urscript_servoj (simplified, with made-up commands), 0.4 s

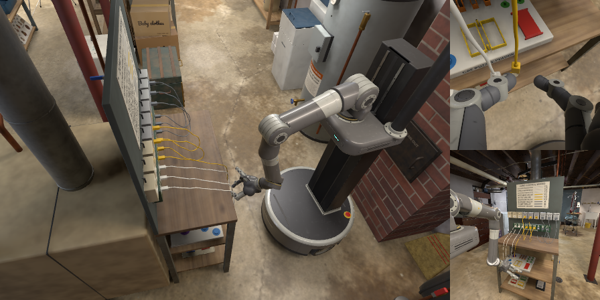R joints -4 96 2 100 54 -70 116, 534 -84 544, 58 -43 -69, -56 -82 4, 26, tips 0 -26 176, 30 125 157, 0 24 178, -30 124 157. Torso joints 814. Base. Camera 893 680 1919, -23 -59 -77, -95 32 3
servoj([-0.0766, 1.6682, 0.0287, 1.7437, 0.9498, -1.2270, 2.0272])
rq_move(211)
set_thumb([0.000, -0.026, 0.176])
set_index([0.030, 0.125, 0.157])
set_middle([0.000, 0.024, 0.178])
set_ring([-0.030, 0.124, 0.157])
set_torso([0.814])
set_base([0.000, 0.000, 0.0000])

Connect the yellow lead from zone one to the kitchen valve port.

servoj([-0.0788, 1.6708, 0.0513, 1.6374, 1.0594, -1.1361, 1.9247])
set_index([0.030, 0.126, 0.157])
set_base([0.000, 0.000, -0.0002])
